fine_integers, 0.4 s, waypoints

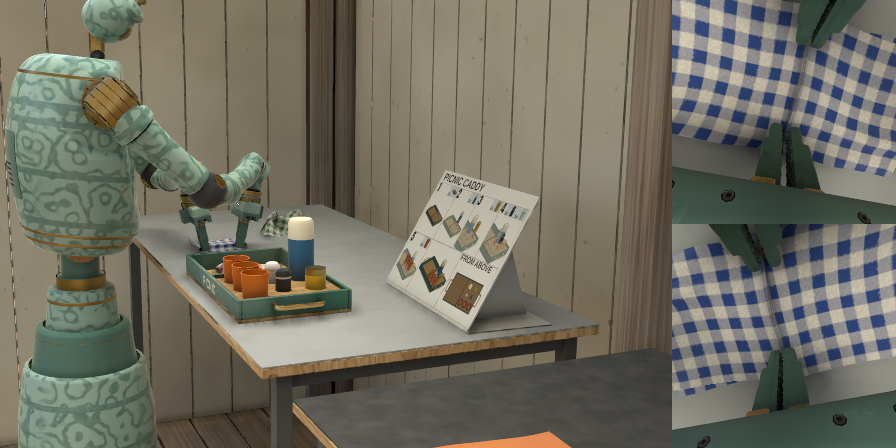R 430 11 15, -20 0 -98, -2 100 0, 2. L 332 12 15, 20 1 -98, 2 -100 0, 7. Base. Camera -256 -2447 556, 36 91 -19, 93 -37 0
43035,1082,1548,272,-29402,-31,201,33219,1192,1529,-31206,-234,-3219,663,0,0,0

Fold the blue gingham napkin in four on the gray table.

42987,1124,1902,75,-29348,-104,0,33160,1237,1989,-31195,-240,-3232,749,2,61,1
